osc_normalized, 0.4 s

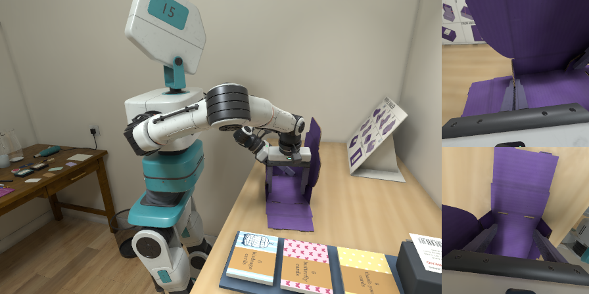R 465 -74 38, 1 22 -98, -100 1 0, 100. L 498 98 20, 77 -1 -63, -1 -100 1, 3. Base. Camera 383 -880 498, -17 92 -35, 99 16 -4

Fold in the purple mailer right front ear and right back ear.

[-0.016, -0.149, 0.201, -0.030, -0.045, 0.241, 0.01, 0.000, 0.000, 0.000, 0.000, 0.000, 0.000, 1.00, 0.000, 0.000, 0.000]
